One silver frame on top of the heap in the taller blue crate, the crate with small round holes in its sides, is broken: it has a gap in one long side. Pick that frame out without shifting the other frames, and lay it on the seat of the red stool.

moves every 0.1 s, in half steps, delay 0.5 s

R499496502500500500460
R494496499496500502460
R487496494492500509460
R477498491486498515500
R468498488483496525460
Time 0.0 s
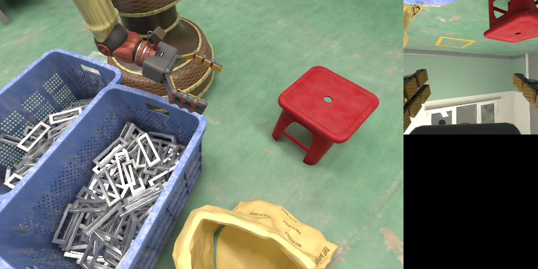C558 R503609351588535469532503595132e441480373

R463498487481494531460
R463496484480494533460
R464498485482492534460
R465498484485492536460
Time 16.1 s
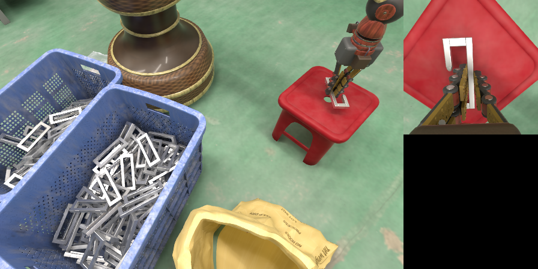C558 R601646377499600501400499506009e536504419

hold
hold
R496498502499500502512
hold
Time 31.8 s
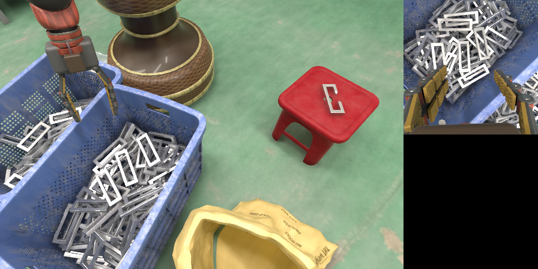C558 R424615342496595469411482458080e433454405

hold
hold
hold
hold
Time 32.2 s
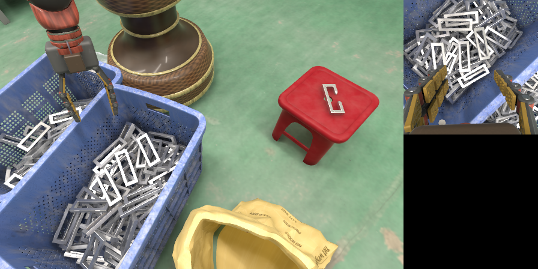C558 R424615342496595469411482458080e433454405

done
